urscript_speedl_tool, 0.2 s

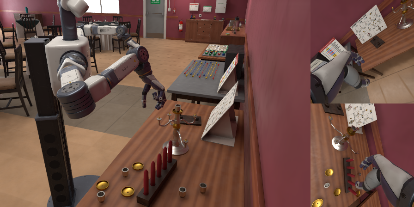R -11 422 942, -16 95 -28, 91 25 33, 47, tips 15 16 125, 24 78 125, 6 78 125, -10 40 66, -21 40 60. L -134 395 1699, 0 100 0, -97 0 24, 55, tips 15 -12 125, 24 -82 125, 6 -82 126, -10 -40 66, -21 -39 59. Base. Camera 769, 1 40 92, 100 -2 0

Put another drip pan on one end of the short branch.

speedl(in_tool([0.096, 0.021, 0.032, -0.04, -0.03, -0.93]), a=5) # right
rq_move(130) # right
set_thumb([0.000, 0.000, 0.000]) # right
set_index([0.000, 0.000, 0.000]) # right
set_middle([0.000, 0.000, 0.000]) # right
set_ring([0.000, 0.000, 0.000]) # right
set_little([0.000, 0.000, 0.000]) # right
speedl(in_tool([0.000, 0.000, 0.000, 0.00, 0.00, 0.00]), a=5) # left
rq_move(108) # left
set_thumb([0.000, 0.000, 0.000]) # left
set_index([0.000, 0.000, 0.000]) # left
set_middle([0.000, 0.000, 0.000]) # left
set_ring([0.000, 0.000, 0.000]) # left
set_little([0.000, 0.000, 0.000]) # left
set_base([0.000, 0.000, 0.00])
